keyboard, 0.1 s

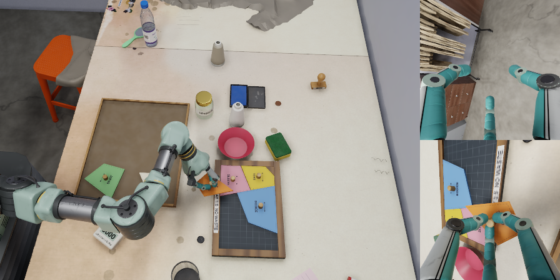R -5 1157 538, 45 85 -27, -74 53 43, 11, tips 0 -12 146, 12 6 147, -13 7 147. L -1313 1098 785, -72 61 33, 64 40 66, 73, tips 0 45 146, 39 -22 146, -39 -22 146. Base. Camera 1987, -1 85 52, 100 1 0

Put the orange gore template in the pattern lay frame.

R> d12 f1 s11 e6 x11
